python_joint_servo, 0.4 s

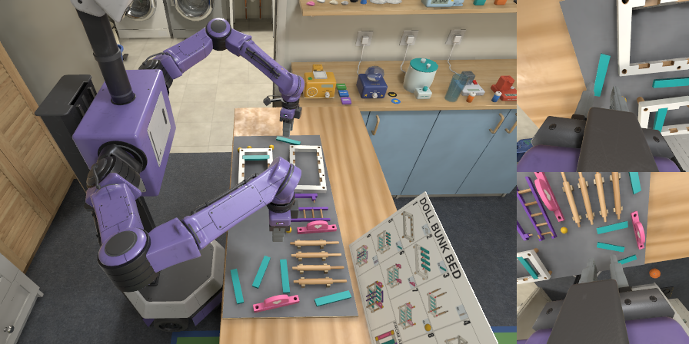R joints 122 66 66 106 -40 -112 74, 480 -320 190, 0 0 -100, 0 -100 0, 27. L joints 112 42 53 90 -48 -82 43, 553 240 73, -1 -1 -100, -34 -94 1, 32. Torso joints 703. Base. Camera 434 -802 926, 0 69 -72, 100 -1 -1
right.servo_j([2.122, 1.155, 1.153, 1.852, -0.704, -1.952, 1.291])
right.gripper.move(0.027)
left.servo_j([1.961, 0.728, 0.929, 1.568, -0.839, -1.435, 0.744])
left.gripper.move(0.032)
torso.move(0.703)
base.move(0.000, 0.000, 0.000)

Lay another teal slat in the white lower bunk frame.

right.servo_j([2.122, 1.154, 1.153, 1.851, -0.703, -1.953, 1.292])
left.servo_j([1.911, 0.717, 0.922, 1.529, -0.881, -1.385, 0.675])
